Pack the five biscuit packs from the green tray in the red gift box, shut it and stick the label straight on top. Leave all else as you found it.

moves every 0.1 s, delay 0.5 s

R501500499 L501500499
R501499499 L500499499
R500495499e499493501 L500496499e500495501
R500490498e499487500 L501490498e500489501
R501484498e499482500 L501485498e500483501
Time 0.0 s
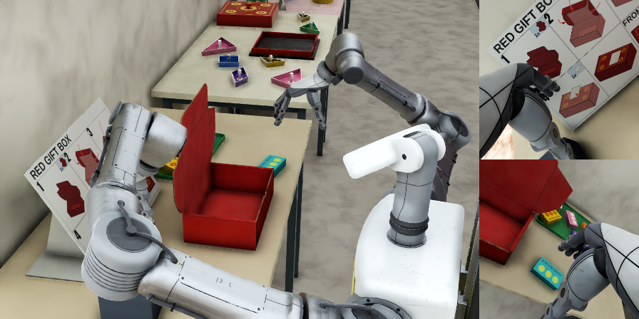C528 R539679643500600500406500533103t509490633i525612635m507613635r489613631e633682628 L439684538500600500594500467104t509510633i525388635m506387635r489387631e456643442

R501480498e499478500 L501480498e500480501
R501476499e498475501 L501476499e501477502
R501474499e497474501 L500474499e501476502
R501475499e498474501 L500475499e501476502
R500476499e498474501 L501476499e501476502
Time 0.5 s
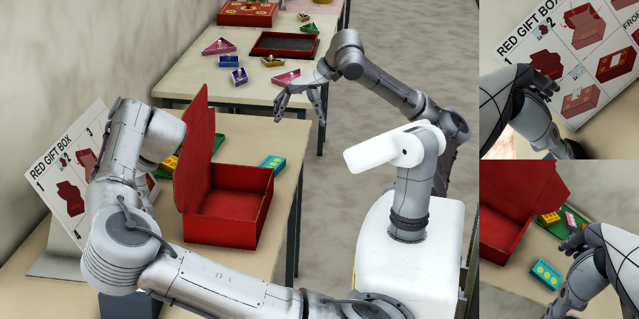C528 R539677643500600500406500533103t509490633i525612635m507613635r489613631e633680628 L438682538500600500594500466104t509510633i525388635m506387635r489387631e456640442

R500479499e499476500 L501480498e500478502
R501478498e499475500 L501479498e500478501
R501479498e500476500 L501479499e500478502
R501477498e498475501 L501477499e501477502
R501479499e498476501 L500479499e501478502
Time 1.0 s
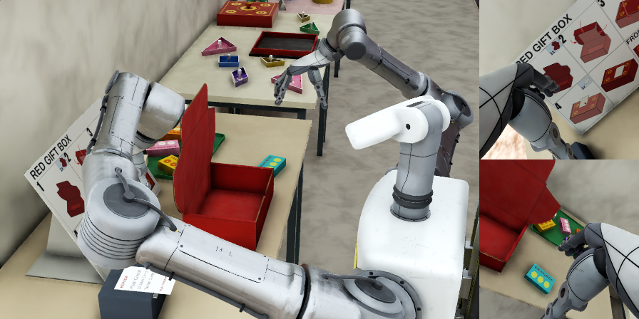C528 R540663643500600500406500533103t509490633i525612635m507613635r489613631e633668628 L438668538500600500594500466104t509510633i525388635m506387635r489387631e456628442

R501481499e499478500 L500481498e500480501
R500480499e499477501 L501480498e500480502
R500480498e499477501 L501480499e500479502
R501480498e499477500 L501480499e500479502
R501480499e499477500 L501480499e500479502
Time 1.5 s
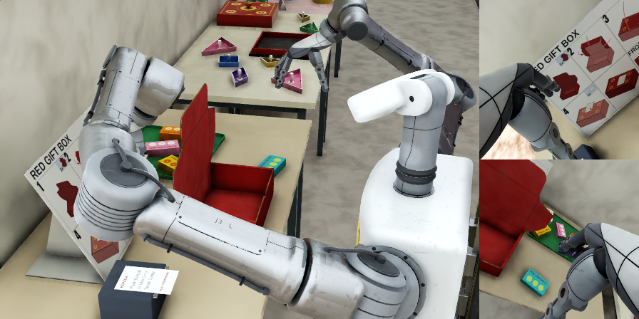C528 R540651643500600500406500533103t509490633i525612635m507613635r489613631e633656628 L439656538500600500594500466104t509510633i525388635m506387635r489387631e456617442

R501478499e498476501 L501479498e500478501
R501477498e498475501 L501478498e501477501
R501479498e499477500 L500480498e500479502
R501480499e499477500 L500480499e500479502
R500479499e499476500 L501480499e500478502
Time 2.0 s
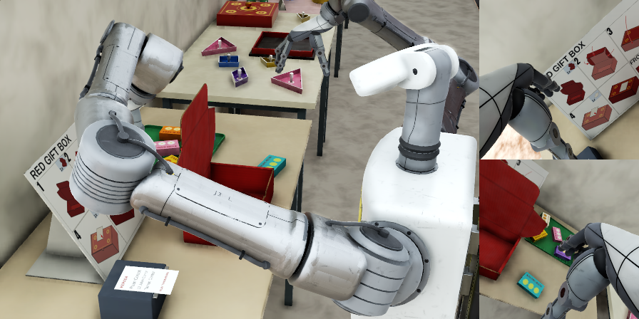C528 R539640643500600500406500533103t509490633i525612635m507613635r489613631e633645628 L438645538500600500594500466104t509510633i525388635m506387635r489387631e456606442

R500482498e500477500 L501481499e500479502
R501486498e501481500 L501486498e499482501
R501491498e500487500 L501492498e499489501
hold
hold
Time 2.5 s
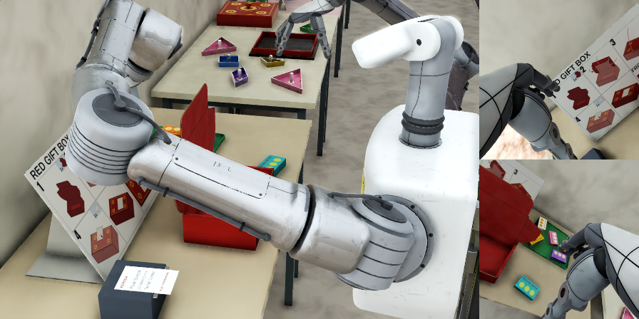C528 R539628643500600500406500533103t509490633i525612635m507613635r489613631e633634628 L438634538500600500594500467104t509510633i525388635m506387635r489387631e456594442

hold
R501499499
L501499498
hold
B500496502
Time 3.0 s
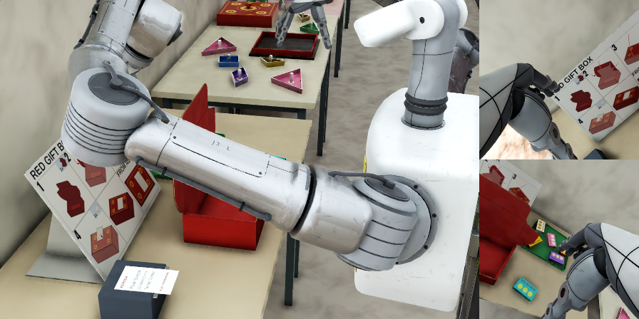C528 R539623643500600500406500533103t509490633i525612635m507613635r489613631e633627628 L439629538500600500594500467104t509510633i525388635m506387635r489387631e456587442

B499489506
B498481510
B497473514
B496465518
B496458522
B495453525
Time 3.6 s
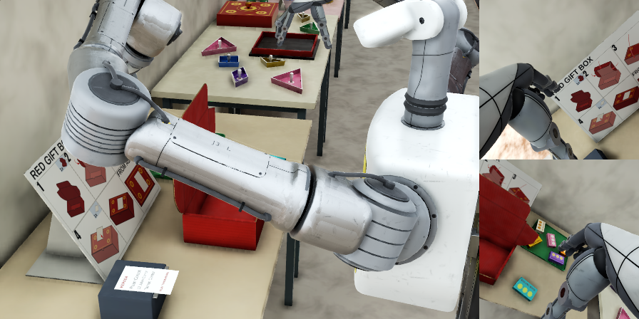C528 R539623643500600500406500533103t509490633i525612635m507613635r489613631e633627628 L438629538500600500594500467104t509510633i525388635m506387635r489387631e456587443

B495448527
B495443529
B495439532
B494437533
B494436533
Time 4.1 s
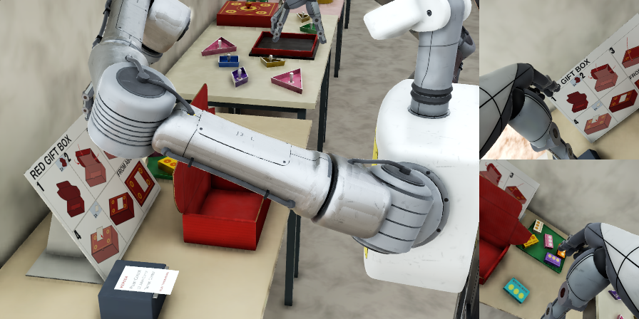C528 R537623654500600500404500528103t509490633i525612635m507613635r489613631e631627645 L442629544500600500596500472104t509510633i525388635m506387635r489387631e465587450

B494434534
B495435534
B495437533
B495440531
B494443530
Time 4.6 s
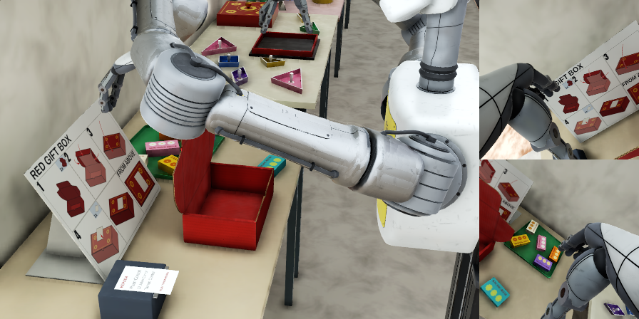C528 R531623674500600500402500518103t509490633i525612635m507613635r489613631e625627677 L447629555500600500598500482104t509510633i525388635m506387635r489387631e481587465

B495448528
B495453525
B496459521
B497466518
B498473514
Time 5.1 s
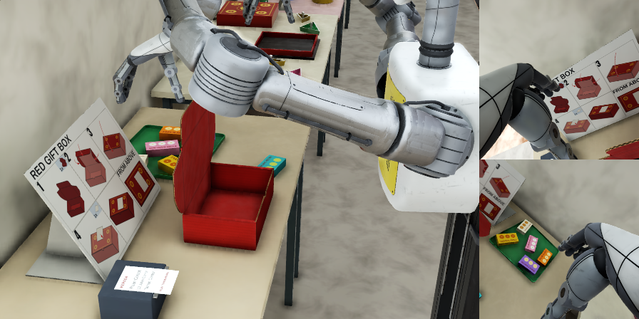C528 R519623700500600500400500505103t509490633i525612635m507613635r489613631e613627712 L453629570500600500600500495104t509510633i525388635m506387635r489387631e497587483

B498481510
B498489506
hold
hold
hold
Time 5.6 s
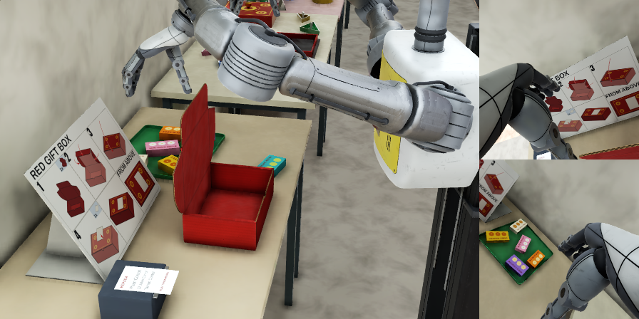C528 R510623715500600500400500496103t509490633i525612635m507613635r489613631e603626735 L455629580500600499600500504104t509510633i525388635m506387635r489387631e507587497

hold
hold
hold
hold
hold
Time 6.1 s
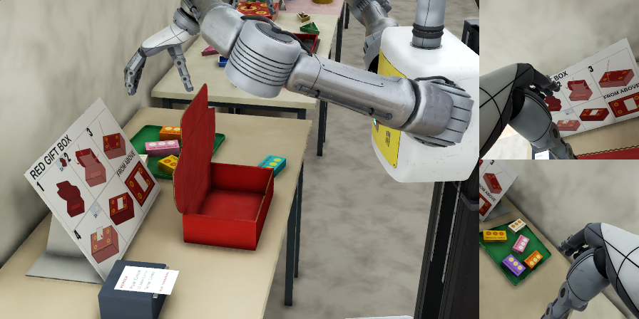C528 R508623718500600500400500494103t509490633i525612635m507613635r489613631e600626741 L456629582500600500600500506104t509510633i525388635m506387635r489387631e509587500

hold
hold
R495522495499499504500t500501500i500499500m500499500r500499500
R488543490498498507500t501504501i500496501m500495500r500496500
R485553489498497508500t501507500i500493500m500492500r500492500
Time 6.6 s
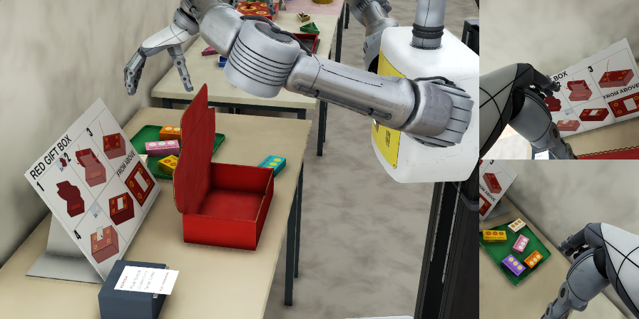C528 R508623718500600500400500494103t509490633i525612635m507613635r489613631e600627741 L456629582500600500600500506104t509510633i525388635m506387635r489387631e509587501

R484552488498498508500t501509500i500491500m500490500r500490500
R484552488499498508500t502510500i500490500m500490500r500490500
R483552487499499507500t502510500i500490500m500490500r500490500e507523496
R482551487499500506500t501505500i500495500m500495500r500495500e504518497
R481551487499500505500t501505500i500496500m500495500r500495500
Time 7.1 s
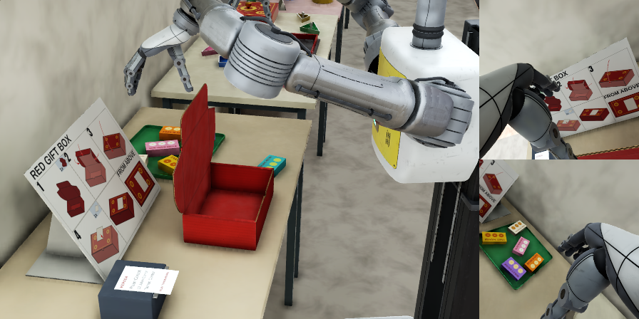C528 R505632716496600498400496493102t509492633i525610635m507611635r489611631e603632740 L456629582500600500600500506104t509510633i525388635m506387635r489387631e509587501

R480551487499500504500t500504500m500499500r500496500
R478550486499501503500t501516500i500492500m500495500
R477549485499503501500t500501500i500498500m500498500
R476548483499504498500t500508500i500495500m500496500
R475546482499506495500t499494500i500502500m500501500e461524494
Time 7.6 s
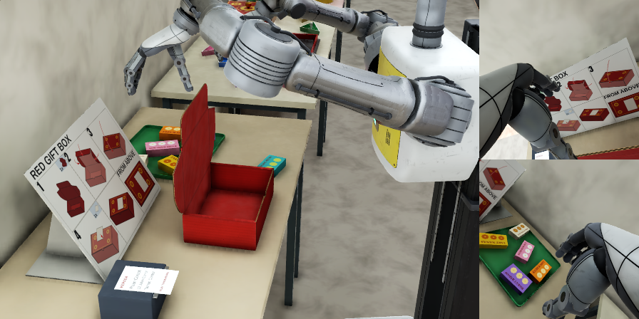C528 R495659710484599496402484491073t511506634i525595636m506596635r489596631e607645739 L456629582500600500600500506104t509510633i525388635m506387635r489387631e509587501

R473546481500508492500m500501500e455526492
R472546481502513489500m500501500e446529487
R474543481504516488500
R484526487504511492500
R495509494
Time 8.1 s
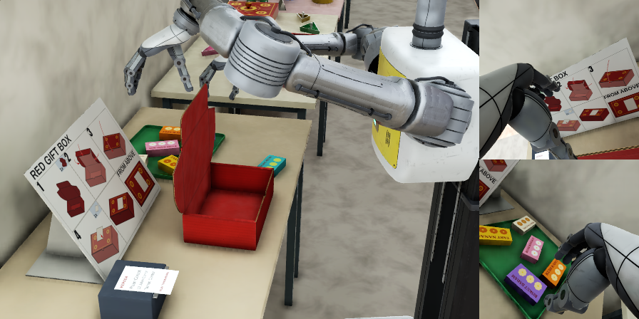C528 R483685703483598495402483494060t513514634i525590636m506592635r489593631e599656737 L456629582500600500600500506104t509510633i525388635m506387635r489387631e509587501

hold
hold
hold
hold
R500501499
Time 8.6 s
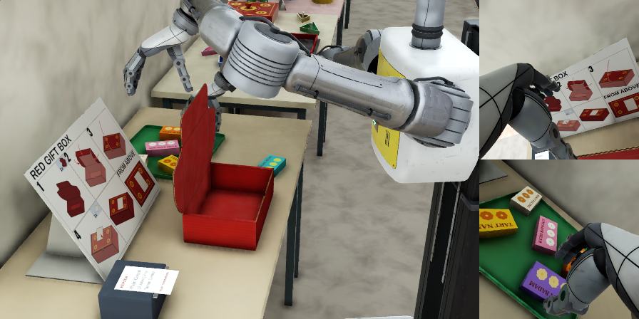C528 R470706695500600500401500514065t512510634i525592636m506592635r489593631e575669731 L455629582500600500600500506104t509510633i525388635m506387635r489387631e509587501

hold
R501500498
hold
R501500499
hold
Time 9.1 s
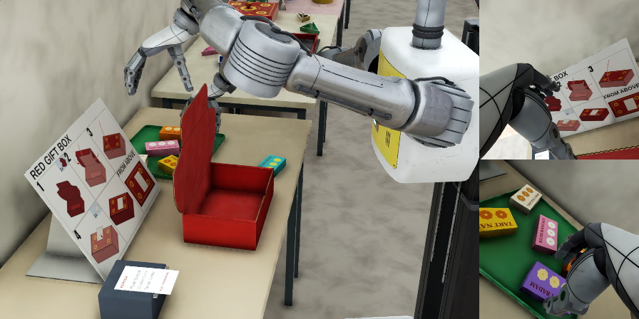C528 R470706695500600500401500514065t512510634i525592636m506592635r489593631e575670731 L456629582500600500600500506104t509510633i525388635m506387635r489387631e509587501

R501506500
R502517500
R502523500
R501521500
R500515499t501504500i500497500m500496500r500497500
R501510499t501507500i500494500m500493500r500493500
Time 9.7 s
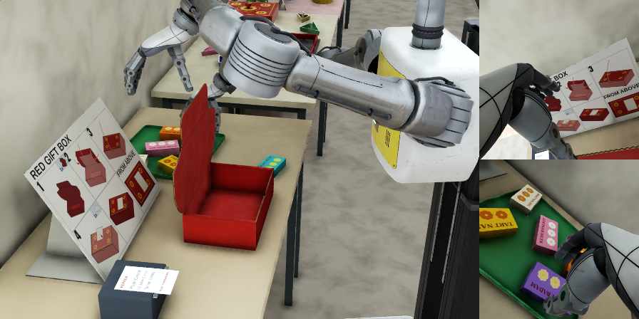C528 R470706695500600500401500514065t512510634i525592636m506592635r489593631e574670731 L456629582500600500600500506104t509510633i525388635m506387635r489387631e509587501

R501506499t501505500i500491500r500495500
R501504499t501504500i500495500m500495500r500495500
R501503499t501504500i500495500m500495500r500495500
Rt500502500i500498500m500499500r500494500
R502501499500501500500t500507499i500496499m500499499
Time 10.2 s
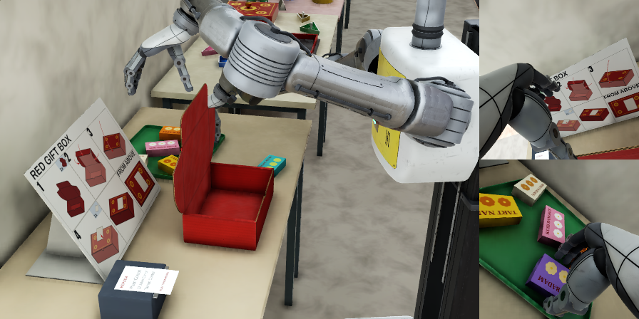C528 R470716695500600500401500515064t512511634i525591636m506591635r489592631e576675728 L456629582500600500600500506104t509510633i525388635m506387635r489387631e509587501

Rt501513498i500494499m500498499r500499500
Rt501513498r500498500
R501495499t501514498i499492499m500496499
R501484499500499500500t500513499m500496500
R504474496499495499500t500512499r500497499
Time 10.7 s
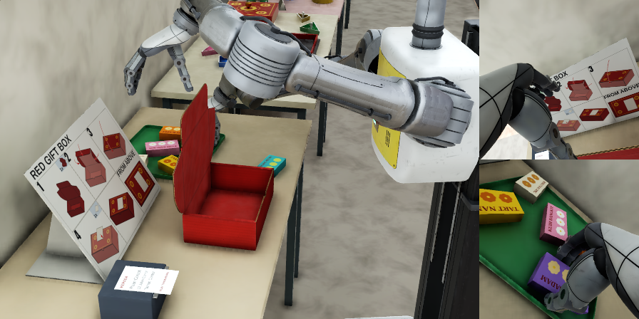C528 R470718695500600500401500514052t513516634i525584636m506584636r489584631e576676728 L456629582500600500600500506104t509510633i525388635m506387635r489387631e509587501

R509471491498490497500t500512498
R516472485498483495500t500513498
R524475477497478493500t500513498r500498500
R530477471495474493500t500513498
R534478468494473494500t500513498
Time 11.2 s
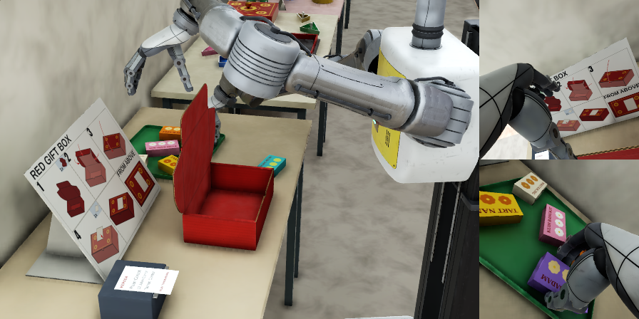C528 R470715695500600500401500515049t513518634i525583635m506584635r489584632e576675729 L456629582500600500600500506104t509510633i525388635m506387635r489387631e509587501

R537479467494474495500t500513498
R538479465495474495500t500513498
R536480464495475496500t500513498
R534480462494475498500t500513498
R530482458494476499500t500513498
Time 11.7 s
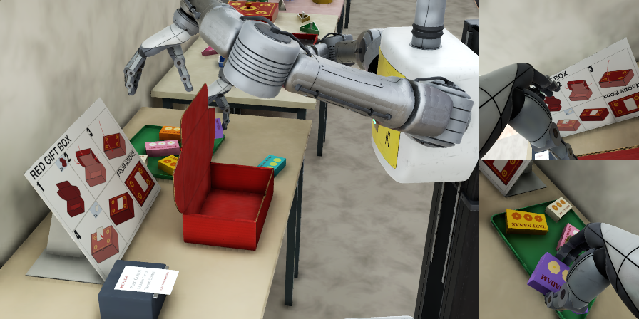C528 R480701685510599497402509482049t513518634i525583635m506583635r489583631e577658735 L456629582500600500600500506104t509510633i525388635m506387635r489387631e509587501

R525485453495478500500t500513498
R516490458496482500500t500513498
R507496470497488501500t500513498e478515493
R502500479498492501500t500513498e479552482
R501501483498494501500t500513498e478590464
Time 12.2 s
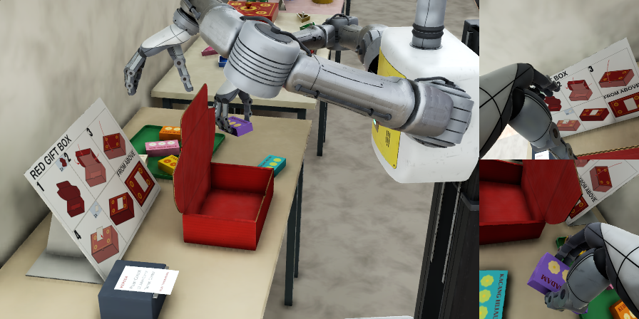C528 R499690667518598495421511439049t513518634i525583635m506583635r489583632e579646739 L456629582500600500600500506104t509510633i525388635m506387635r489387631e509587501

R500502484499495501500t499513498e477583458
R499502484499495501500t499513498e478554464
R500501483500494501500t499513498e478536469
R499502480500493501500t499513498i500493499e475541460
R498504475500492503500t499513498e470560431
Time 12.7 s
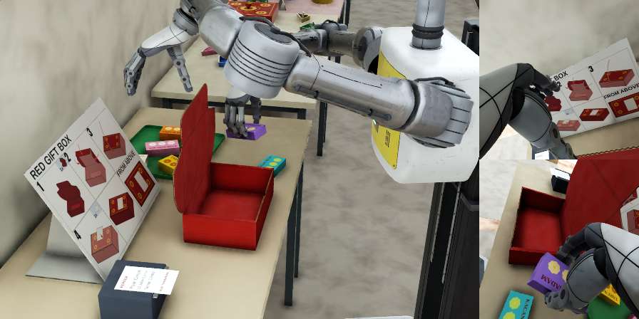C528 R506686649518598495442507419049t513518634i525583635m506583635r489583632e569655735 L456629582500600500600500506104t509510633i525388635m506387635r489387631e509587501

R497505470499492504500t499513498e467568403
R498506467500491504500t499513498e473547414
R498508459501489505500t499513498e479518449
R497510452502487507500t499513498e480496486
R495512448502486509500t499513498e477484506
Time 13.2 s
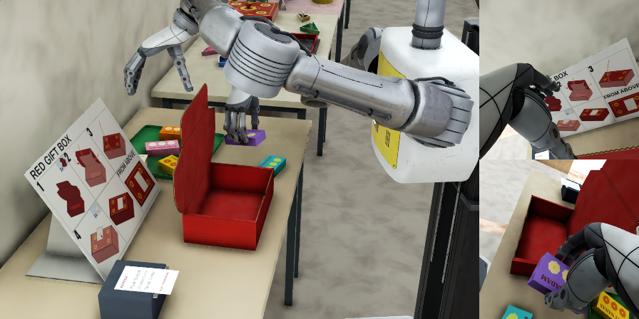C528 R505687641517598495450504413049t513518634i525583635m506583635r489583632e559687715 L456629582500600500600500506104t509510633i525388635m506387635r489387631e509587501

R494514449502487510500t499513498e474479511
R496510466501492507500t499513498e482485507
Rt499513498e493493503
R501501498t499513498
R502501500499500500500t499513498
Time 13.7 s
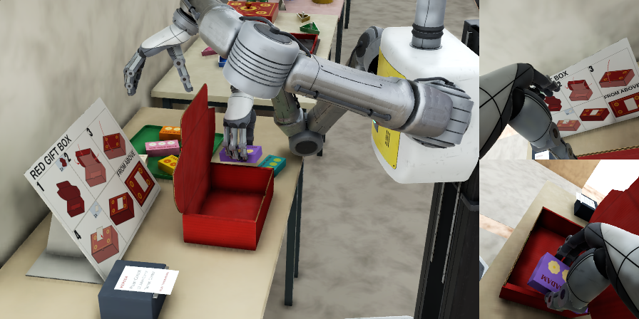C528 R503690621509600497467501405049t513518634i525583635m506583635r489583632e547707683 L456629582500600500600500506104t509510633i525388635m506387635r489387631e509587501

R501503500t499513498
R499520500t499513498
R498540500t499513498
R500545500t499513498
R501539500t499513498e523514499
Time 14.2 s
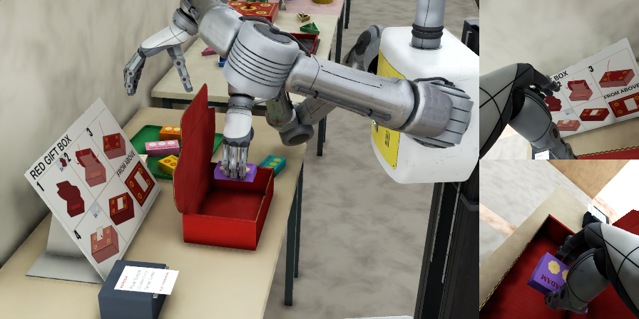C528 R500694607500600501480501402049t513518634i525583635m506583635r489583632e540701686 L456629582500600500600500506104t509510633i525388635m506387635r489387631e509587501

R501529499t499513498e517510498
R501522499t499510498i500494499e511506498
R501514499500499501500t500504500i500498500m500499500r500499500
R501509499t500499500i500501500m500501500r500501500
R501505500
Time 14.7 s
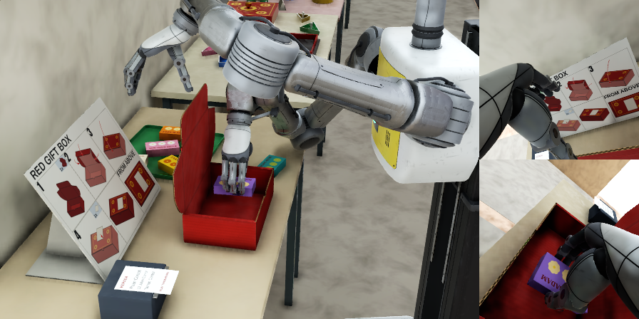C528 R500707608501600500480500402049t513518634i525583635m506583635r489583632e549705687 L456629582500600500600500506104t509510633i525388635m506387635r489387631e509587501

R501503500i500501500m500501500r500501500
Rt500499500i500501500m500501500r500501500
Rt500498500i500503500m500503500r500503500
Rt499496500i500506500m500505500r500506500
R501501499i500504500r500505500
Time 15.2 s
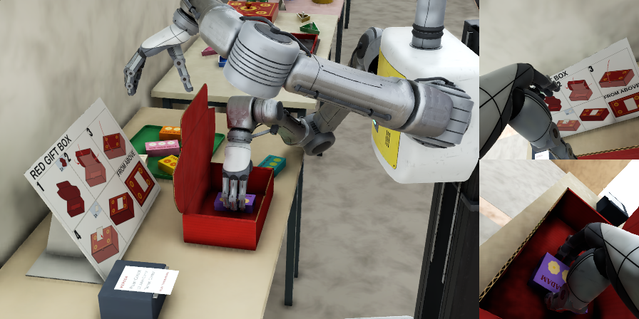C528 R500718608500600500480500402051t513516634i525583635m506584635r489584632e556709687 L456629582500600500600500506104t509510633i525388635m506387635r489387631e509587501

Rt500498500m500502500
hold
hold
hold
hold
